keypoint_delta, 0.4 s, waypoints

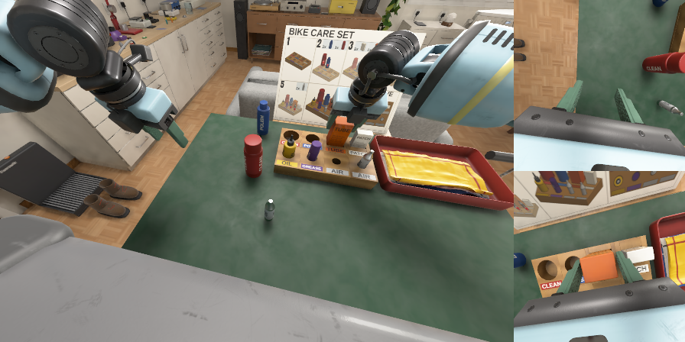R 251 318 418, 7 94 33, 98 0 -21, 60. L -196 257 295, 9 97 24, 94 0 -35, 60. Base. Head 12 52. Camera 416, 0 79 61, 100 0 0

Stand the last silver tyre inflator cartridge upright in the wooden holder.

R499462498 L501500502 B500500500
